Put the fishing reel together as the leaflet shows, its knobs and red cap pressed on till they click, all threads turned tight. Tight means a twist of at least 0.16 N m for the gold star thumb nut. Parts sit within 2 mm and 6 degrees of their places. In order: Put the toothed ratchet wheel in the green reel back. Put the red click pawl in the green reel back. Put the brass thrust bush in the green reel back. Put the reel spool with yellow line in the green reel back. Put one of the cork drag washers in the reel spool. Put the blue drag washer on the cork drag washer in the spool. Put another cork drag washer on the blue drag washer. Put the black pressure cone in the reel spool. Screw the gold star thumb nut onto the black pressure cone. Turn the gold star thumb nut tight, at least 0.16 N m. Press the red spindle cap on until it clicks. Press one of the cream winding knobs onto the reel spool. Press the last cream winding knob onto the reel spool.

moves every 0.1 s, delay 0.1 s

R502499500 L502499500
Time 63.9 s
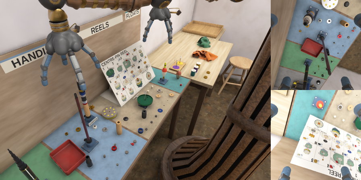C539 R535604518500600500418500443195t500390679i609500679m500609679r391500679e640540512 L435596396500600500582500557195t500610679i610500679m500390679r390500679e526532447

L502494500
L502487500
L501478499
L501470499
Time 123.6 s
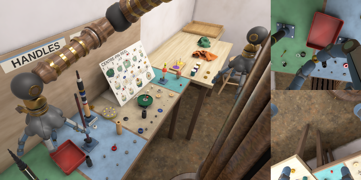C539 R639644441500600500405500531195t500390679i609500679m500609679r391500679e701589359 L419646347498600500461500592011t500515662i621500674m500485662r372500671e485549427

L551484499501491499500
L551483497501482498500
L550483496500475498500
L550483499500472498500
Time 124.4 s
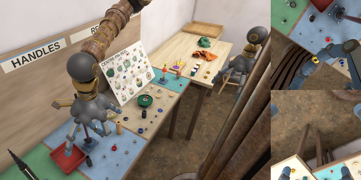C539 R639644441500600500405500531195t500390679i609500679m500609679r391500679e701589359 L464631352498600500421498561011t500515662i621500674m500485662r372500671e498535446

L510493551
L507494551500500499500
L507495551500501499500
L511500549
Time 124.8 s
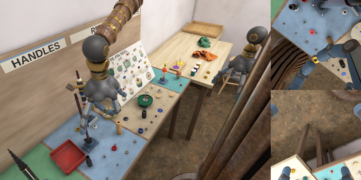C539 R639644441500600500405500531195t500390679i609500679m500609679r391500679e701589359 L469627374499600500418500557011t500515662i621500674m500485662r372500671e515521459

L516505547
L523511544e543480513
L527515541e543484510
L529518539e541488507
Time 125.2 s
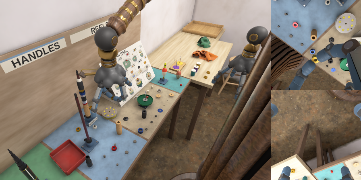C539 R639644441500600500405500531195t500390679i609500679m500609679r391500679e701589359 L475630396500600500418500557011t500515662i621500674m500485662r372500671e533511466

L530520538501499500500e538489505
L530520538e544496502
L530519537500499500500e555506498
L530519536e562517492
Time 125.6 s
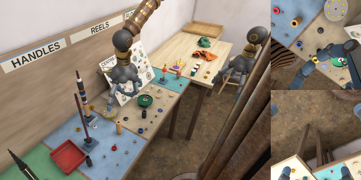C539 R639644441500600500405500531195t500390679i609500679m500609679r391500679e701589359 L488639413500600500417500556011t500515662i621500674m500485662r372500671e551507468

L530520536e564524486
L530520538e559520484
L530520538501499500500e550516483
L529519537e547516481
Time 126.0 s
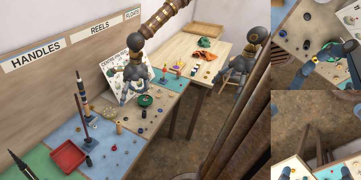C539 R639644441500600500405500531195t500390679i609500679m500609679r391500679e701589359 L501648430500600499417500556011t500515662i621500674m500485662r372500671e577515464

L529519536e541517480
L523517528e533517481
L516513518e519511488
L508507508501499500500e507505495
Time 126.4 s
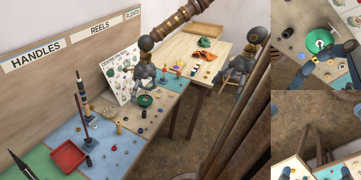C539 R639644441500600500405500531195t500390679i609500679m500609679r391500679e701589359 L513656446500600499416500555011t500515662i621500674m500485662r372500671e594523455

hold
L499499499
hold
hold
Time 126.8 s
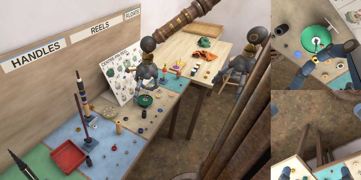C539 R639644441500600500405500531195t500390679i609500679m500609679r391500679e701589359 L515658448500600500416500554011t500515662i621500674m500485662r372500671e596524454

hold
L499505499
L497510500
L498510500
L500507500
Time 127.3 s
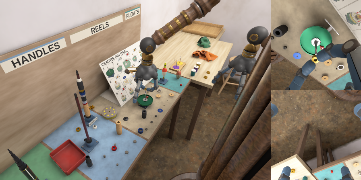C539 R639644441500600500405500531195t500390679i609500679m500609679r391500679e701589359 L514661448500600500416500554011t500515662i621500674m500485662r372500671e595526454

L501505499
L501505498
L501509498
L500515499
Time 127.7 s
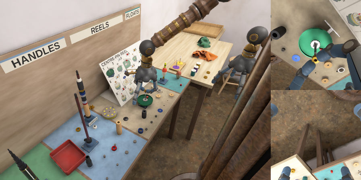C539 R639644441500600500405500531195t500390679i609500679m500609679r391500679e701589359 L514664448500600500416500554010t500515662i621500674m500485662r372500671e594528454

L500517499
L500517500
L500516499
L500516499
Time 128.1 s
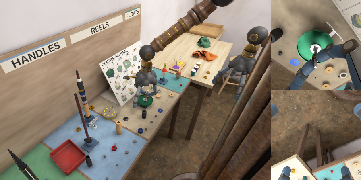C539 R639644441500600500405500531195t500390679i609500679m500609679r391500679e701589359 L514671448500600500416500554009t500514662i621500674m500486662r372500671e592532452

L500516499
L500516499
L500511499m501504498
L500505499
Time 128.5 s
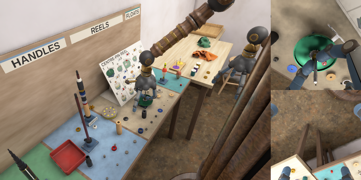C539 R639644441500600500405500531195t500390679i609500679m500609679r391500679e701589359 L514678448500600500416500554009t500514662i621500674m500486662r372500671e590537451

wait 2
Lm500504498
hold
L500499499
hold
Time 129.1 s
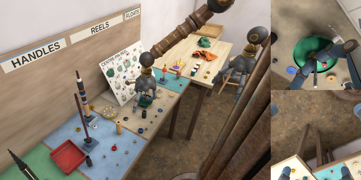C539 R639644441500600500405500531195t500390679i609500679m500609679r391500679e701589359 L514679448500600500416500554009t500514661i621500674m500486661r372500671e590538451

hold
L500500499
L500499499
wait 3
Lr496500497
Lt500499500m500502499r498500499
Lt500501500m500499500r499500500
hold
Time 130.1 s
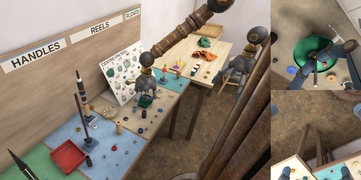C539 R639644441500600500405500531195t500390679i609500679m500609679r391500679e701589359 L514679448500600500416500554009t500514662i621500674m500486662r372500672e590538451

Lt500502500m500498500
Lt500503500m500497500
Lt500504500i502500499m500495500r499500499
Lt500505501i513500493m500494501r492500494
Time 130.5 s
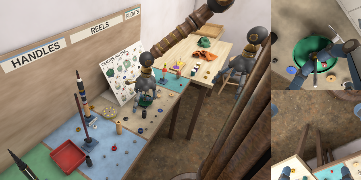C539 R639644441500600500405500531195t500390679i609500679m500609679r391500679e701589359 L514679448500600500416500554012t500516662i621500674m500484662r372500672e590538451

Lt500504501i518500488r489500492
Li516500489m500497501r489500492
Li512500490r485500488
L500497499i508500494r489500491
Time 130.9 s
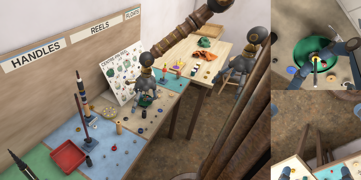C539 R639644441500600500405500531195t500390679i609500679m500609679r391500679e701589359 L514679448500600500416500554023t500521663i637500665m500479663r366500667e590538451

L500492499i506500496
L500479499r495500496
L500463499
L501454499i501500499
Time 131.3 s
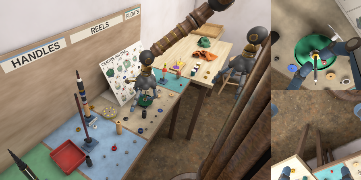C539 R639644441500600500405500531195t500390679i609500679m500609679r391500679e701589359 L514675448500600500416500554024t500522663i646500658m500478663r356500659e591535452

L501452499r498500498
L500458499
L501468499
L500480499
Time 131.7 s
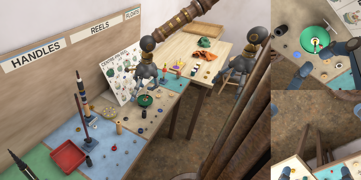C539 R639644441500600500405500531195t500390679i609500679m500609679r391500679e701589359 L514655448500600501416499554024t500522663i644500659m500478663r356500659e596522455

Lr497500497
hold
hold
L500499498
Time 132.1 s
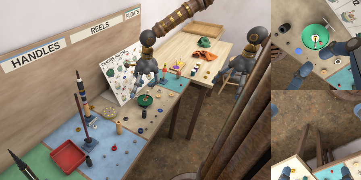C539 R639644441500600500405500531195t500390679i609500679m500609679r391500679e701589359 L514651448500600500416500554024t500522663i645500659m500478663r356500660e597518456

Lt500505504i499500500m500495504r499500499
Lt500526515i491500507m500474515r508500506
Lt500557520i478500514m500449519r521500514
Lt500572512i475500514m500430513r527500515
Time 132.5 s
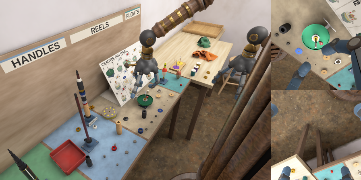C539 R639644441500600500405500531195t500390679i609500679m500609679r391500679e701589359 L514651448500600500416500554054t500538673i636500666m500464673r363500665e597518456

Lt500560501i477500511m500437502r524500511
Lt500534495m500459496
hold
hold
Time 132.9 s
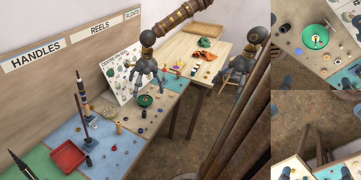C539 R639644441500600500405500531195t500390679i609500679m500609679r391500679e701589359 L514651448500600500416500554194t500608680i612500679m500394680r389500678e597518456

Li500500499
Lt500494502i499500500m500503501r504500501
Li496500502m500504502r504500502
Lt500494502i496500501m500504501r504500501
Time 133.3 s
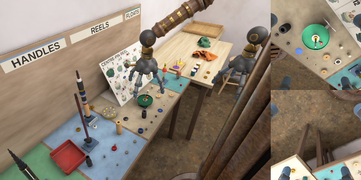C539 R639644441500600500405500531195t500390679i609500679m500609679r391500679e701589359 L514651448500600500416500554195t500607680i610500679m500392680r391500679e597518456

Lt500495502i496500502m500504502r504500502
Lt500496501i496500501m500505501r504500501
Lt500497501i495500501r505500501
Lt500498500i495500501m500505501r505500501
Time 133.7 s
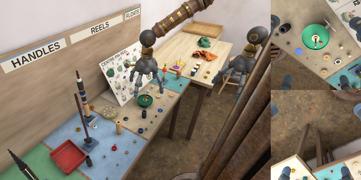C539 R639644441500600500405500531195t500390679i609500679m500609679r391500679e701589359 L514651448500600500416500554185t500601682i606500681m500396681r395500681e597518456

Lt500498500i495500501m500505501r505500501
Lt500497500i495500501r505500501
Lt500497501m500505501r505500501
Lt500496501i495500501m500505501r505500501
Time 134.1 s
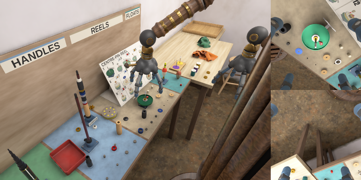C539 R639644441500600500405500531195t500390679i609500679m500609679r391500679e701589359 L514651448500600500416500554176t500598682i599500682m500402682r402500682e597518456

Li495500501r505500501
L499499498500501500500t500504496i507500496m500491496r492500496
L491499494500503500500t500500496i503500496m500495496r497500496
L482499488500505500500t500494497i498500497m500501496r502500497
